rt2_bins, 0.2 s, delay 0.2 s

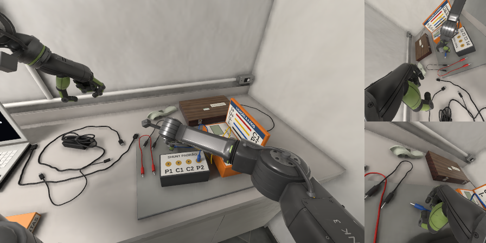R 517 212 940, 0 10 -100, 100 1 0, 11, tips 17 28 106, 17 66 108, 6 43 75, -10 40 66, -22 39 60. L 377 443 1210, 8 19 -98, -78 62 6, 23, tips 17 -20 107, 17 -73 108, 6 -44 74, -10 -41 66, -22 -39 60. Base. Camera 104 33 1440, 74 26 -63, 33 -94 0

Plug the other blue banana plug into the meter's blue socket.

0 127 131 126 135 128 131 225 128 128 128 128 128 128 128 128 128 128 128 128 128 128 128 128 128 128 128 128 128 194 128 128 128 128 128 128 128 128 128 128 128 128 128 128 128 128 128 128
